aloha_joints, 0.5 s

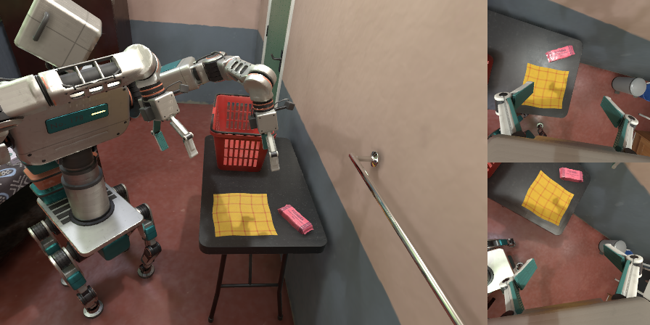R joints 135 0 -90 75 -108 104 -44, 581 97 387, 35 13 -93, 94 -5 34, 144. L joints 131 34 -108 65 -113 107 41, 744 352 329, 26 8 -96, 72 -68 13, 144. Torso joints 194. Camera 1175 -363 896, -49 65 -58, 75 65 9
[2.285, 0.587, -1.887, 1.130, -1.977, 1.874, 0.720, 1.00, 2.355, -0.008, -1.568, 1.309, -1.890, 1.816, -0.762, 1.00, 0.194]

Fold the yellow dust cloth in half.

[2.285, 0.587, -1.888, 1.131, -1.978, 1.874, 0.721, 1.00, 2.212, 0.036, -1.505, 1.432, -1.995, 1.623, -0.158, 1.00, 0.194]
